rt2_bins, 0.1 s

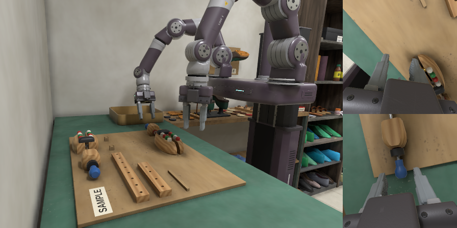R 422 -253 75, 1 42 -91, 100 -4 -1, 50. L 415 163 131, 0 0 -100, 70 -71 0, 41. Base. Camera 778 733 298, -43 -88 -19, -90 44 3

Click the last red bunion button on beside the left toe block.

0 129 128 128 126 128 128 118 128 128 128 128 128 128 145 128 128 128
